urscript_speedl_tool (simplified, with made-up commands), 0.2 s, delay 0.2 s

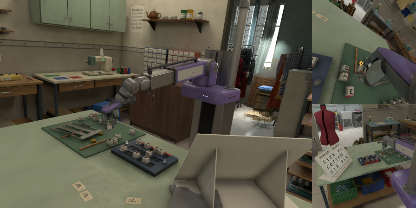R -204 420 1023, 0 100 0, -91 0 -42, 4, tips 15 30 122, 16 64 122, 7 33 76, -8 29 69, -17 31 61. Base. Camera 518, 2 27 96, 100 -8 0

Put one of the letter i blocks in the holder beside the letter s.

speedl(in_tool([0.273, -0.039, 0.006, 0.00, 0.00, -0.70]), a=5)
rq_move(255)
set_thumb([0.000, 0.000, 0.000])
set_index([0.000, 0.000, 0.000])
set_middle([0.000, 0.000, 0.000])
set_ring([0.000, 0.000, 0.000])
set_little([0.000, 0.000, 0.000])
set_base([0.000, 0.000, 0.00])
